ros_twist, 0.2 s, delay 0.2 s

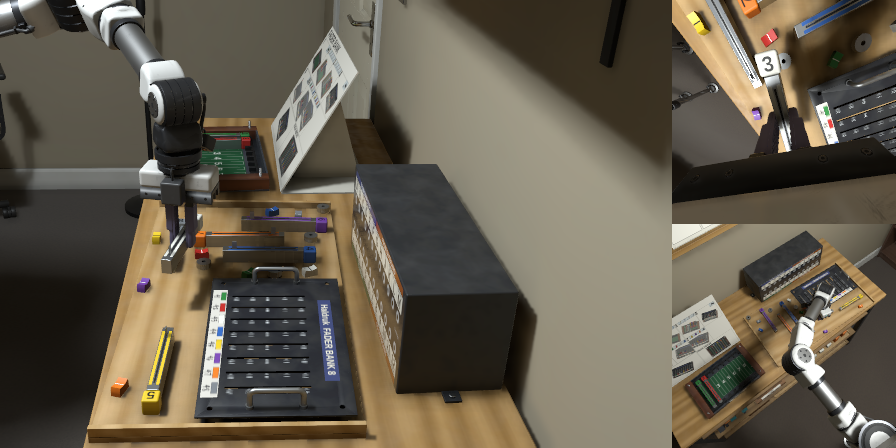R 797 -203 898, 0 0 -100, 99 -12 0, 15. Base. Camera 1013 -1263 1462, 2 89 -45, 100 0 5

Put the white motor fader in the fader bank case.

twist: {linear: {x: -0.014, y: 0.264, z: 0.003}, angular: {x: -0.05, y: 0.00, z: -0.57}}
gripper: {position: 0.000}
cmd_vel: {linear: {x: 0.000, y: 0.000}, angular: {z: 0.00}}
